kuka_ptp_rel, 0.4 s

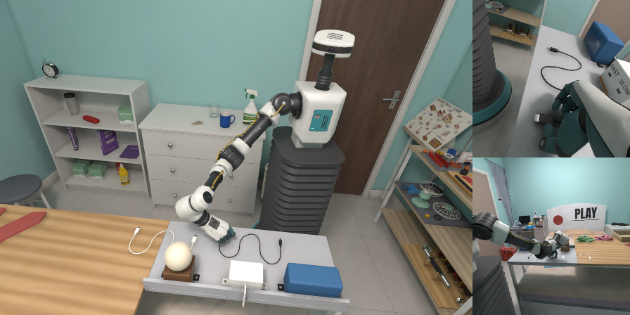R joints 30 43 61 77 -105 -71, 408 -445 10, -28 13 -95, 41 91 1, 15, tips 17 25 106, 17 68 107, 6 43 74, -10 40 66, -22 39 59. Torso joints 338. Base. Camera 1108 -478 842, -84 8 -54, 6 100 6

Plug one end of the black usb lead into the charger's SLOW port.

PTP_REL {A1 0.15, A2 -0.95, A3 -2.56, A4 -1.40, A5 1.09, A6 -2.20}
GRIP(14.7)
